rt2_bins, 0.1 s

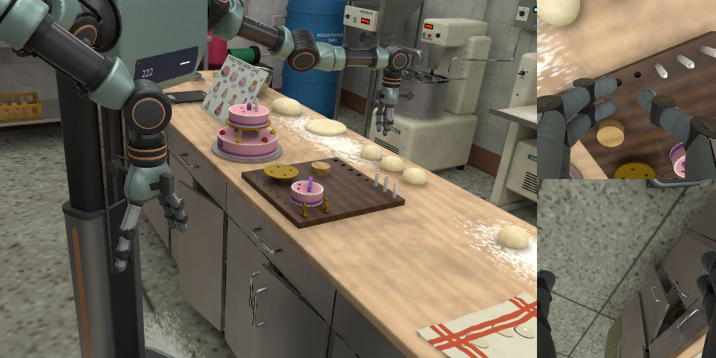R 360 -358 267, 0 0 -100, 0 100 0, 126, tips 0 -75 146, 12 74 147, -12 74 147. L 483 694 198, 0 0 -100, 50 -87 0, 18, tips 0 18 145, 12 -17 147, -12 -17 146. Base. Camera 846 -934 727, -39 82 -41, 89 45 6

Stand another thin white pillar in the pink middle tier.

0 128 128 128 128 128 128 0 128 128 128 128 128 128 128 128 128 128 128 128 128 128 128 217 128 128 128 128 128 128 128 128 128 130 131 123
